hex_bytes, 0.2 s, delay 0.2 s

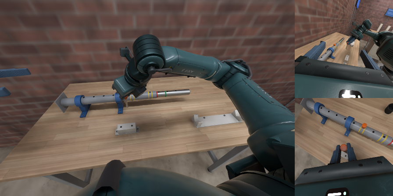R -86 239 298, -42 82 38, 67 0 75, 19. L -368 139 237, 91 7 41, 41 -1 -91, 110. Base. Camera 433, 0 65 76, 100 0 0

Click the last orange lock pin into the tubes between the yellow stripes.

854A5F8507738068CBFEE800800800800800800000800800800
